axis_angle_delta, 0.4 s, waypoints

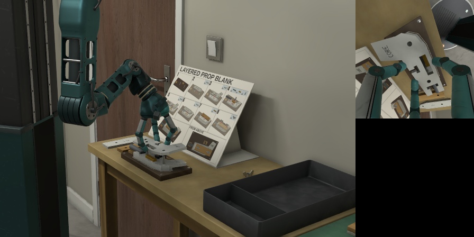R 208 223 88, 9 10 -99, -99 9 -8, 57, tips 0 -30 152, 44 25 153, -25 15 152. Base. Camera 699 -1247 607, -27 92 -27, 96 28 1

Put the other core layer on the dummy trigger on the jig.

position: -0.1 0.2 -0.4; rotation: -0.79 0.60 -0.13 2.3; gripper: 4.2; thumb: 0.0 0.2 -0.1; index: -1.4 -0.9 -0.2; middle: 0.3 -0.2 0.0
base: 0.0 0.0 0.0
